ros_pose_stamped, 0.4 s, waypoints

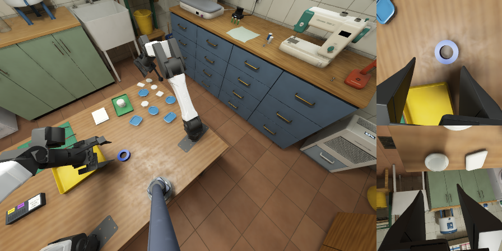R 596 -433 916, 65 11 -75, -17 99 0, 56. L 256 35 966, 6 -43 -90, -81 50 -29, 75. Camera -116 -51 1489, 33 -38 -86, -75 -66 0
right_pose: {position: {x: 0.5958, y: -0.4326, z: 0.9158}, orientation: {x: -0.078, y: 0.932, z: 0.032, w: 0.353}}
right_gripper: {position: 0.0560}
left_pose: {position: {x: 0.2565, y: 0.0349, z: 0.9656}, orientation: {x: 0.453, y: -0.863, z: 0.210, w: 0.074}}
left_gripper: {position: 0.0750}

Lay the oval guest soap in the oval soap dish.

right_pose: {position: {x: 0.5904, y: -0.4294, z: 0.8761}, orientation: {x: -0.092, y: 0.929, z: 0.034, w: 0.357}}
